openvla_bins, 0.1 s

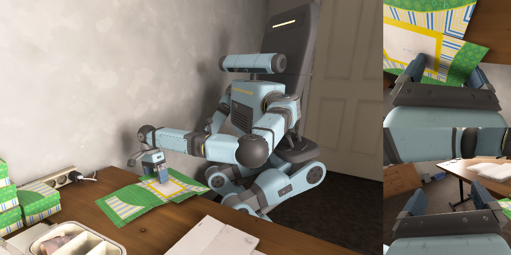R 147 76 924, 52 10 -85, -85 15 -50, 94. L -138 196 904, 18 97 14, -67 2 75, 87. Camera 438, -1 -96 -27

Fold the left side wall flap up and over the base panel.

128 128 128 128 128 128 255 129 126 127 136 126 136 228
